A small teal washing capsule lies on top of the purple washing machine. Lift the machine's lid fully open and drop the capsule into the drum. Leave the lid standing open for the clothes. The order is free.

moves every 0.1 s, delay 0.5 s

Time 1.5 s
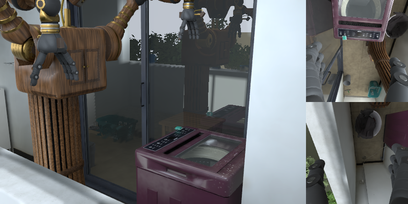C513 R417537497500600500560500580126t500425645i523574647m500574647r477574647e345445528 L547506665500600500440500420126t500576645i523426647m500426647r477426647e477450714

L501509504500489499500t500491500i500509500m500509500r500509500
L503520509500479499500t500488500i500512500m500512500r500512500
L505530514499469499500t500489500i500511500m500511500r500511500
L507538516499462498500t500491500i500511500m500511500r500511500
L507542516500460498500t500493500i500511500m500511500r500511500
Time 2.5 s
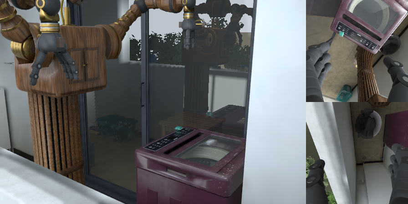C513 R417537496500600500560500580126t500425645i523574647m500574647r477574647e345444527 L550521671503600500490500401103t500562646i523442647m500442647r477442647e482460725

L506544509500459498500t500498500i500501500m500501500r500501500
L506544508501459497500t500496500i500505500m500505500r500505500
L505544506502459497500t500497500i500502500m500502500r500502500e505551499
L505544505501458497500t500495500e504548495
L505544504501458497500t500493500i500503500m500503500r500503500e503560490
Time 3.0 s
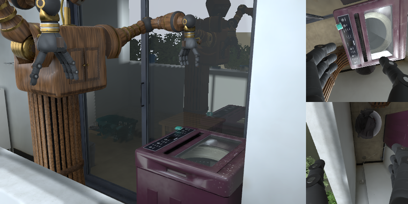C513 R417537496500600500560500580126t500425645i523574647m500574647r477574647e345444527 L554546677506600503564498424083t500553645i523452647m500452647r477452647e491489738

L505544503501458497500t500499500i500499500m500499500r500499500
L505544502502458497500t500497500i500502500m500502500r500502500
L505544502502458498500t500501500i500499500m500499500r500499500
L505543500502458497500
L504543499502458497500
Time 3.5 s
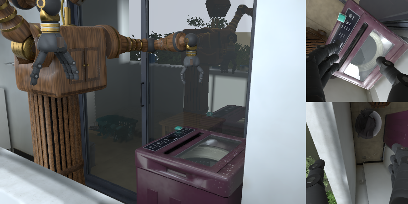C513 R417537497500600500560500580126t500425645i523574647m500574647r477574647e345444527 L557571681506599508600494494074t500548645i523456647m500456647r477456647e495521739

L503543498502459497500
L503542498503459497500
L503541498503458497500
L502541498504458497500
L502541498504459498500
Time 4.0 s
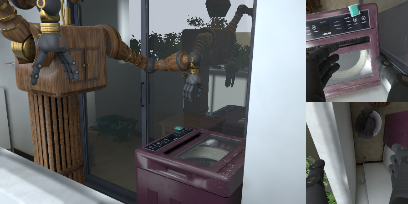C513 R417537497500600500560500580126t500425645i523574647m500574647r477574647e345444527 L560596682501599515572489568072t500546645i523457647m500457647r477457647e495553728

L501540498504459498500
L499539499505458498500
L498537501505459498500
L498531502504465498500
L497523502504473498500
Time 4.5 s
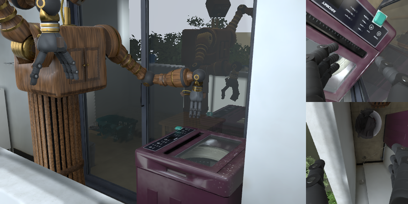C513 R417537497500600500560500580126t500425645i523574647m500574647r477574647e345444527 L561620681492598518500482598072t500546645i523456647m500456647r477456647e492571714

L497516502503481499500
L498510501501487499500
L499504501501493499500
L500501501
hold
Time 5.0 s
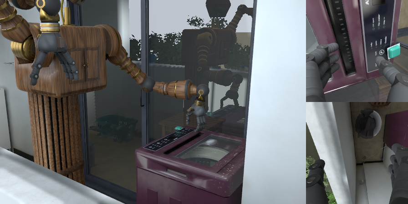C513 R417537496500600500560500580126t500425645i523574647m500574647r477574647e345444527 L561640681481597516434475571072t500546645i523456647m500456647r477456647e492579702

hold
L496509504501501502500
L492518508503500504500
L491520508502500503500
L492517507
L491513507i500498500m500498500r500498500
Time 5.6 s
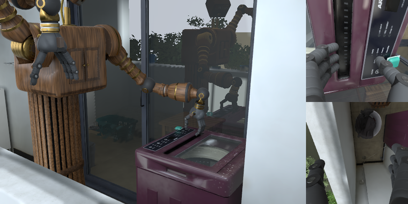C513 R417537496500600500560500580126t500425645i523574647m500574647r477574647e345444527 L560644682479597516422474558072t500546645i523456647m500456647r477456647e491580701

L491511506501500501500i500497500m500497500r500497500
L493508505
L495501505t500496500i500504500m500504500r500504500
L495496504t500489500i500512500m500512500r500512500
L497491502501500501500t500489500
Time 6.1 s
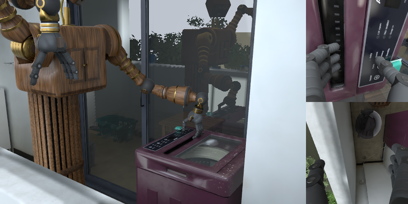C513 R417537496500600500560500580126t500425645i523574647m500574647r477574647e345444527 L557651685477596518424471557071t500546645i523458647m500458647r477458647e490581700

L499485501t500489500i500499500m500499500r500499500
L498480501t500488499
L499479501t500498499i500502499m500502499r500502499
L502479499499500499500t500493498i500509499m500509499r500509499
L504481497498501499500t500487496i500515498m500515498r500515498
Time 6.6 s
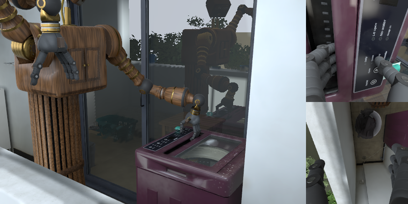C513 R418537496500600500560500580126t500425645i523574647m500574647r477574647e345444527 L553654687476595518424470557069t500543645i523457647m500457647r477457647e487582704

L505483497t500482494i500517498m500517498r500517498
R499500500 L503488499499501499500i500514498m500514498
Lt500485496i500517498m500517498r500516498
Lt500489497i500516498m500516498r500516498
L497495502i500516497
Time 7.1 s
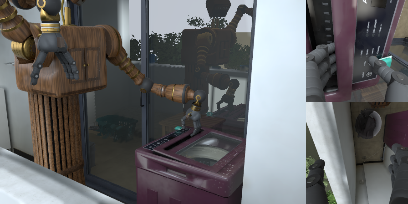C513 R417537497500600500560500580126t500425645i523574647m500574647r477574647e345444527 L554646687475595519424469557058t500532645i523456647m500456647r477456647e488580705

L496494503t500498500i500512498m500512498r500511498
L498487502498501498500t500504503i500508499m500508499r500507499
L500479501496503496500t500508503i500506499m500505499r500505499
R496499501 L503473499495504495500t500508503i500505499m500504499r500503499
L504470498495504494500t500508502i500504499
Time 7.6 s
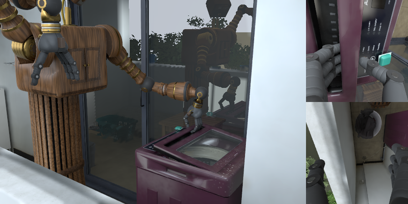C513 R418537496500600500560500580126t500425645i523574647m500574647r477574647e345444527 L556643685476595518425470559026t500512639i523468646m500468646r477469646e490579705

L506469496494505494500t500510503i500508500m500507500r500506500
L508468495494505494500i500510500m500508500r500507500
L509468494494505493500i500512499m500509500r500507500
L509468494493505492500i500512498m500509499r500506500
L509468494493503492500i500513497m500509498r500506499
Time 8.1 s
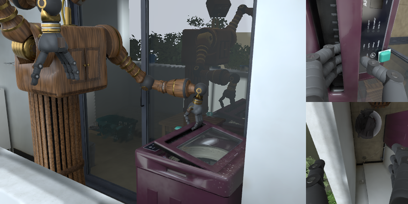C513 R418537496500600500560500580126t500425645i523574647m500574647r477574647e345444527 L558637684480597515426476563031t500517642i523468647m500469647r477470646e490576710

L509469493494502492500i500513497
L508473494495501493500i500513497
L507477494496500495500t500496500i500508498m500506498
L506480495497500497500i500504498m500503498r500501499
L506482495t500499500m500503499r500502500
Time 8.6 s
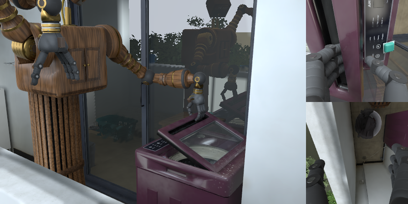C513 R418537496500600500560500580126t500425645i523574647m500574647r477574647e345444527 L563622681493600506430491571036t500526645i523470648m500473648r477475647e491568719

L508483494t500492498i500509498m500508498r500506499
L511482490t500483494i500514496m500513497r500510497
L516475483t500480492i500515496
L520468476498501497500t500484494i500511497m500509497r500506498
L524467473495501493500t500488496i500507498m500505498r500503499
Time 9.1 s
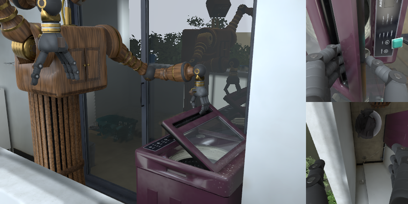C513 R418537496500600500560500580126t500425645i523574647m500574647r477574647e345444527 L569612677502600499430502572034t500526645i523472648m500474647r477477647e493564721

L526467473492501490500t500494499i500504499m500503499r500501500
L528466473491501488500t500500501i500499500m500499500r500499500
L530465472490501487500t500504501i500498500m500498500r500498500
L532465473490500487500t500504500i500497500m500497500r500497500
L533468473490500487500t500500499i500499500m500499500r500499500
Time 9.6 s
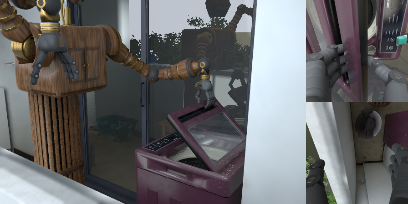C513 R417537497500600500560500580126t500425645i523574647m500574647r477574647e344444527 L576601671504600498430505571029t500524644i523475647m500478647r477480646e500565710

L535473472491500487500t500499499i500498500m500498500r500498500
L536477472491500487500i500499500r500498500
L536480472491500487500t500496499
L536484472491500488500t500495499m500499501
L536487472491500488500t500494499
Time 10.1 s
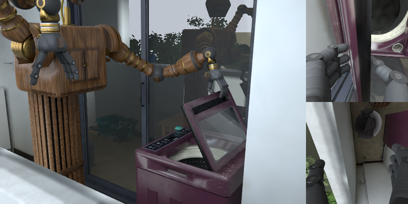C513 R417537497500600500560500580126t500425645i523574647m500574647r477574647e345444527 L593584656524595482434530569034t500529645i523474647m500478646r477480646e507562699

L535491473491500487500t500494499
L532495476492500488500
L527498480492500489500t500496499
L520500485493499490500
L513501491494499492500t500499500m500498499r500497500
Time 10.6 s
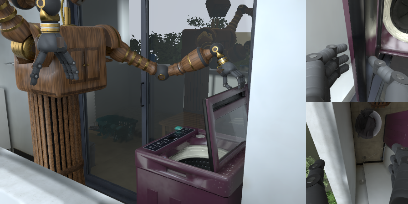C513 R417537497500600500560500580126t500425645i523574647m500574647r477574647e345444527 L614572641545583466444556561038t500531645i523473647m500476646r477477646e513558686

L506501496497500495500t500502501
Li500501500r500497501
Lt500503501
hold
L500501500
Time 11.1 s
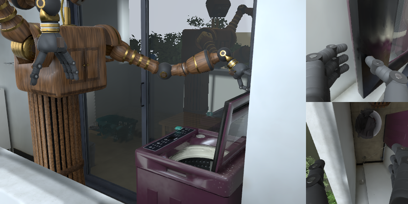C513 R417537496500600500560500580126t500425645i523574647m500574647r477574647e345444527 L631569628560565455458575551033t500525644i523473647m500475647r477477646e516555675

hold
L495495503t500510500i500492500m500492500r500492500
L488485509t500514500i500489500m500490500r500489500
L483482514501504501500t500511500
L480485517505510503500t500505500
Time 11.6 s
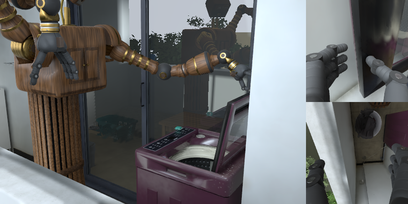C513 R417537497500600500560500580126t500425645i523574647m500574647r477574647e345444527 L632569627563562453461578549037t500527645i523473647m500473646r477474647e516555675

L478493521508514505500i500498500
L475502525509516506500
L471512529509516507500
L468518532509515507500
L467521534508515507500
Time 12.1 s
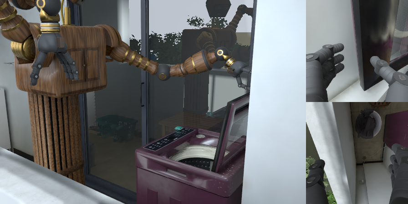C513 R417537496500600500560500580126t500425645i523574647m500574647r477574647e345444527 L628564630562562452462577551055t500538645i523465647m500465646r477465647e514557681

L467524534508514507500
L468526534508513507500
L468527533508513506500
L468527532508513506500
L468528531509512507500
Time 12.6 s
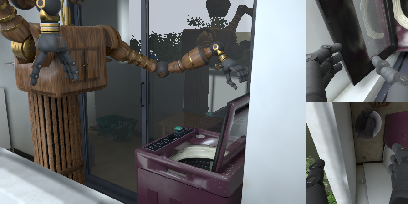C513 R417537496500600500560500580126t500425645i523574647m500574647r477574647e345444527 L613567644541576449471563572058t500539645i523463647m500463646r477463647e512555696

L468528531508512507500
L468528531508512506500
L468528531508511506500
L468529531508511507500
L469529530508512506500
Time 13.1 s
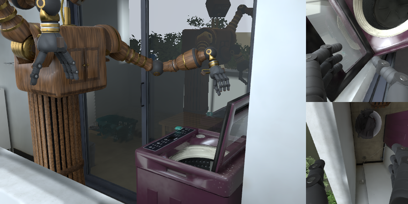C513 R417537497500600500560500580126t500425645i523574647m500574647r477574647e345444527 L594582662519587454485549586058t500539645i523463647m500463646r477463647e504554715

L469530529508512506500
L469530529509512506500
L469530528509512505500
L469531527508512505500
L469533527508513505500
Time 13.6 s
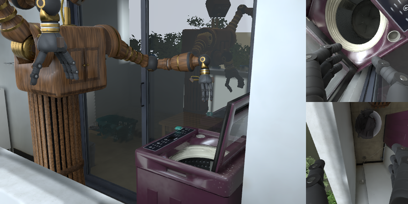C513 R417537497500600500560500580126t500425645i523574647m500574647r477574647e345444527 L576598680500594467500533594058t500539645i523463647m500463646r477463647e496549730

L470534525508514503500
L471536522507515502500
L476533517506514500500
L484526509504511498500
L492515504502507498500
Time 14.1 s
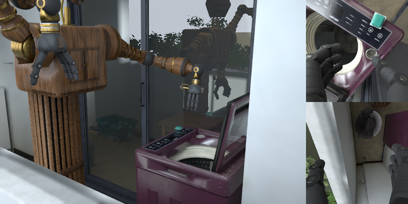C513 R417537497500600500560500580126t500425645i523574647m500574647r477574647e345444527 L558616696485598484520519596058t500539645i523463647m500463646r477463647e490542739

L497506500501503500500
hold
hold
hold
L497514500499500498500
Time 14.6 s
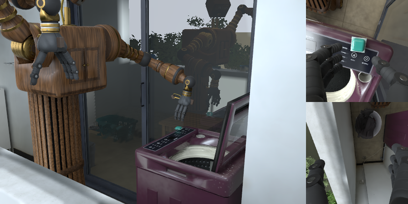C513 R417537497500600500560500580126t500425645i523574647m500574647r477574647e345444527 L545634707481598500544508589058t500539645i523463647m500463646r477463647e485544742

L495527500498500496500t500499500r500501500
L494527499t500496500i500502500m500502500r500502500
L496521500t500497500i500503500m500503500r500503500
L498515500t500497500i500502500m500502500r500502500
L499509500i500502500m500502500r500502500
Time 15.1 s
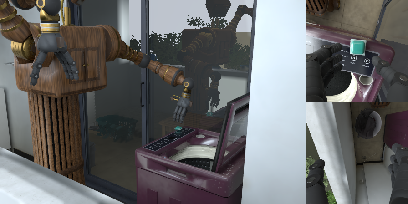C513 R417537497500600500560500580126t500425645i523574647m500574647r477574647e345444527 L544636707481598502547507588058t500539645i523463647m500463646r477463647e484546742

L499504500t500496500i500502500r500502500
Lt500499500i500501500r500501500
hold
Lt500496500i500504500m500504500r500505500
Lt500488500i500512500m500512500r500512500
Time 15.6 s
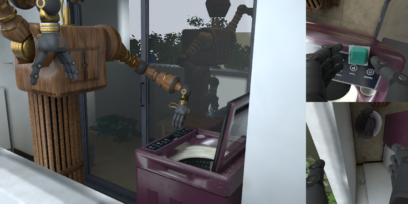C513 R417537497500600500560500580126t500425645i523574647m500574647r477574647e345444527 L542648707484599500547507588054t500536645i523465647m500465646r477465647e479557739

Li500512500r500512500
Lt500489500i500511500m500511500r500507500
Lt500498499i500501499m500500499r500501499
Lt500495498i500501499m500501499r500500499
L500499500t500492497i500502499m500502499r500502499
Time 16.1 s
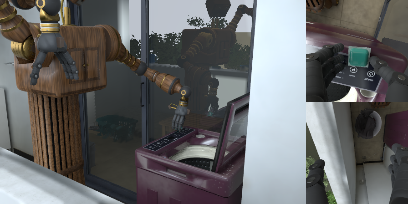C513 R417537497500600500560500580126t500425645i523574647m500574647r477574647e345444527 L542649707485599500547507588048t500533645i523468647m500468646r477468647e479558739

L500493500t500493498i500503499m500503499
L500486500t500493498i500506499m500506499r500504499
L501478496m500507499
L503473492
L502482495t500493498
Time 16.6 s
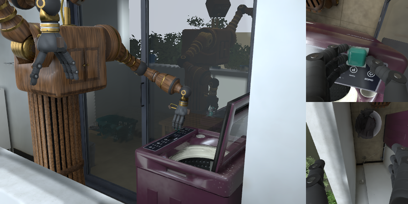C513 R417537497500600500560500580126t500425645i523574647m500574647r477574647e345444527 L542649707485599500547507588034t500526645i523475647m500474646r477477646e479558739

L501494498r500501500
hold
hold
L504496490500494499500
L509493477500487498500
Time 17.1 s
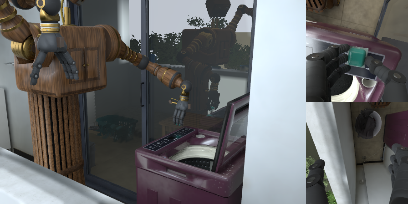C513 R417537497500600500560500580126t500425645i523574647m500574647r477574647e345444527 L543639705485599500547507588031t500524644i523477647m500476646r477481645e482548742

L515492467500481498500
L519493461500477497500
L521494460500476496500
L522496460500476496500
L523500461500475497500
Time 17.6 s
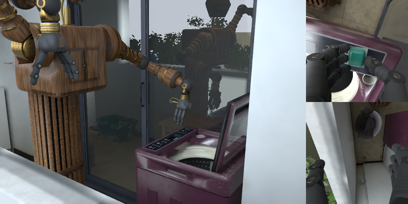C513 R417537497500600500560500580126t500425645i523574647m500574647r477574647e345444527 L544638701486599499541507591030t500523644i523477647m500476646r477481645e483548742

L523504461500474497500t500494499i500505499m500506499
L522511463500474496500
L521518466500474496500
L519527472499476496500
L515535478499478496500t500493498m500506498r500502500
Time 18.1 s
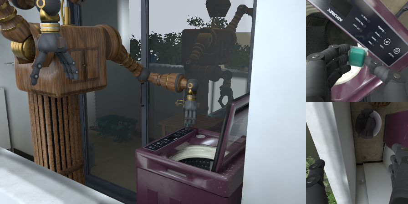C513 R417537497500600500560500580126t500425645i523574647m500574647r477574647e345444527 L555635680493600494498506600029t500523644i523477647m500476646r477481645e484567727

L511541486499480496500
L508544492498482496500
L505546498498484496500
L502546503498485496500
L500539505498488497500
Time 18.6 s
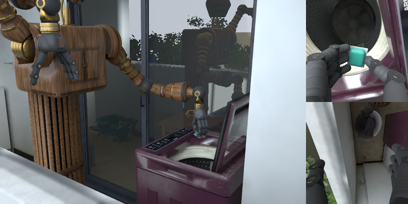C513 R417537496500600500560500580126t500425645i523574647m500574647r477574647e345444527 L567645661502600492451508587029t500523644i523478646m500477647r477482645e488582703

L499530506498491497500
L499521505499493497500
L499514503499495498500
hold
L499501501
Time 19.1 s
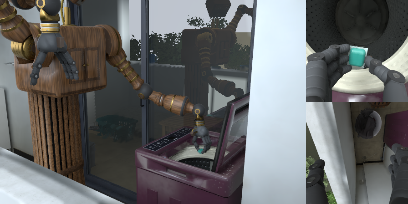C513 R417537497500600500560500580126t500425645i523574647m500574647r477574647e345444527 L571670657510599490427514566028t500523644i523478646m500477646r477483645e487587689

hold
L500500501
hold
Lt500494499m500505499
Lt500498500i500501500m500502500
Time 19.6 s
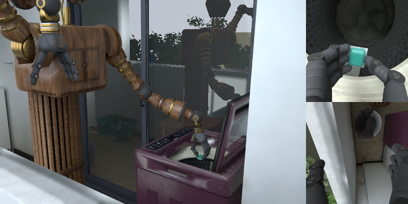C513 R417537497500600500560500580126t500425645i523574647m500574647r477574647e345444527 L571678659514598489421517559028t500523644i523478646m500477646r477483645e486588686

Lt500501500i500499500m500499500r500499500
Lt500502500i500498500m500498500r500498500
Lt500503500i500497500m500497500r500496500
Lt500504500i500496500m500496500r500495500
Lt500510500i500491500m500491500r500487501
Lr500488501
Lm500495500r500490501
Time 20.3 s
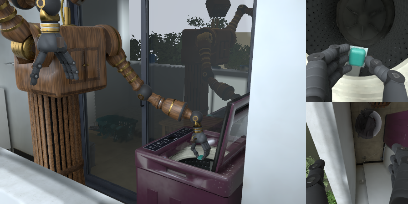C513 R417537497500600500560500580126t500425645i523574647m500574647r477574647e345444527 L571678659514598489421517559030t500524645i523478647m500476647r477483645e486588687

Lt500503500
L500498499t500504500i500497500m500498500r500495501
L502487495501499502500t500511500i500489500m500489500r500488500
L503474491501499505500t500519500i500481500m500481500r500480500
L505462487500500507500t500519500i500481500m500481500r500481500
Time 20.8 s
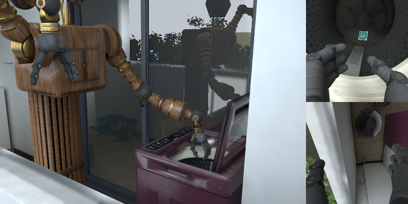C513 R417537497500600500560500580126t500425645i523574647m500574647r477574647e345444527 L571678659514598489421517559046t500531645i523469647m500468647r477473646e486588687

L507455486500500509500
L508452490499500509500
L507451495497500509500
L506450499496501509500
L506449502496501509500
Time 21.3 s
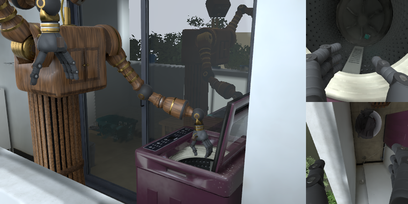C513 R417537497500600500560500580126t500425645i523574647m500574647r477574647e345444527 L571672657511599490420514558066t500542645i523459647m500458647r477459647e487587686

L506450504496501509500
L505452505495501508500
L503461504496501506500
L502472503498501505500
L501486502499500503500
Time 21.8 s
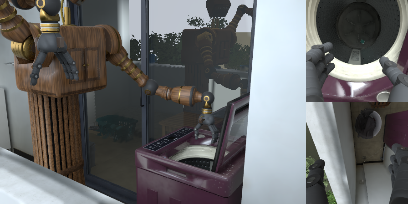C513 R417537496500600500560500580126t500425645i523574647m500574647r477574647e345444527 L575646652495599487419503559092t500555645i523446647m500446647r477446647e497580686

hold
L499500500
hold
hold
hold
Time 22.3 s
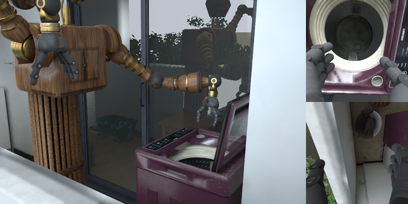C513 R417537497500600500560500580126t500425645i523574647m500574647r477574647e345444527 L577623654482596481420497560092t500555645i523446647m500446647r477446647e505570688

hold
hold
hold
hold
hold
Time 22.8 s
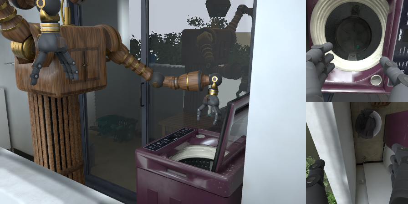C513 R417537497500600500560500580126t500425645i523574647m500574647r477574647e345444527 L577622654481596480420497560092t500555645i523446647m500446647r477446647e505570688

hold
hold
hold
hold
hold
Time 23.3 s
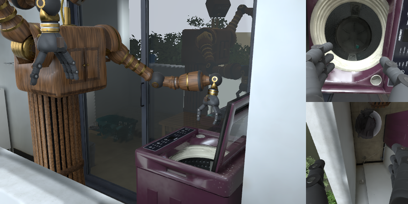C513 R417537497500600500560500580126t500425645i523574647m500574647r477574647e345444527 L577622654481596480420496560092t500555645i523446647m500446647r477446647e505570688

done
